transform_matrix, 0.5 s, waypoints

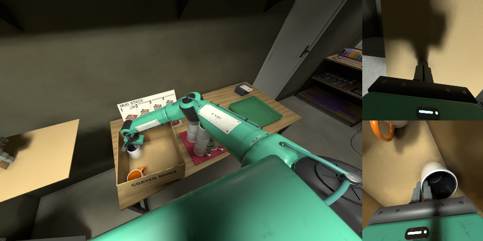R 602 82 87, 0 1 -100, 42 91 1, 6. L 557 514 358, -1 0 -100, 2 -100 0, 2. Base. Head -22 48. Camera 129 -26 804, 62 -25 -74, -37 -93 0
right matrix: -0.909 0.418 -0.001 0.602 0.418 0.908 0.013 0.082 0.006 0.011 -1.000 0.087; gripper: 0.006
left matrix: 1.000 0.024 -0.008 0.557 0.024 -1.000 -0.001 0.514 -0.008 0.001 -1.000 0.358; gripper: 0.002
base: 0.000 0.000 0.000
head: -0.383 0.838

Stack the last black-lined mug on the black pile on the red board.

right matrix: -0.909 0.418 0.006 0.603 0.418 0.909 0.008 0.082 -0.002 0.010 -1.000 0.147; gripper: 0.000
left matrix: 1.000 0.024 -0.008 0.557 0.024 -1.000 -0.002 0.513 -0.008 0.002 -1.000 0.358; gripper: 0.000
